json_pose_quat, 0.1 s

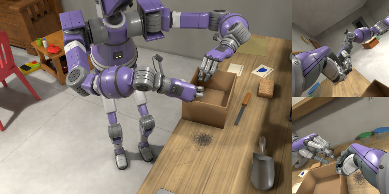R 584 194 207, -41 70 -58, 87 50 0, 10, tips 15 32 125, 25 57 126, 7 57 125, -10 42 56. L 571 226 241, 29 -49 -82, -41 71 -57, 20, tips 15 -22 124, 15 -71 125, 6 -43 74, -10 -40 66. Camera 1288 -175 854, -74 18 -65, 29 95 -7
{"right": {"position": [0.584, 0.194, 0.207], "rotation": [0.396, -0.445, -0.770, -0.229], "gripper": 0.010, "thumb": [0.015, 0.032, 0.125], "index": [0.025, 0.057, 0.126], "middle": [0.007, 0.057, 0.125], "ring": [-0.010, 0.042, 0.056]}, "left": {"position": [0.571, 0.226, 0.241], "rotation": [0.079, -0.247, 0.922, -0.288], "gripper": 0.020, "thumb": [0.015, -0.022, 0.124], "index": [0.015, -0.071, 0.125], "middle": [0.006, -0.043, 0.074], "ring": [-0.010, -0.040, 0.066]}}

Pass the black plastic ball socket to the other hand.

{"right": {"position": [0.584, 0.194, 0.208], "gripper": 0.000, "thumb": [0.017, 0.045, 0.121], "index": [0.023, 0.050, 0.123], "middle": [0.006, 0.053, 0.123]}, "left": {"position": [0.571, 0.224, 0.238], "gripper": 0.016, "thumb": [0.015, -0.025, 0.124], "index": [0.015, -0.068, 0.125], "middle": [0.006, -0.044, 0.075]}}
